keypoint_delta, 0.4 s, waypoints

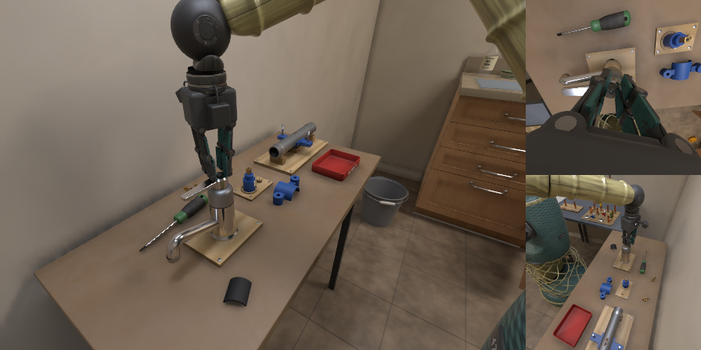R -91 240 434, 0 100 1, 85 0 53, 19. Camera 1199, 0 52 86, 100 0 0

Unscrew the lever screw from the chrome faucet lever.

R508500501498500536505501467
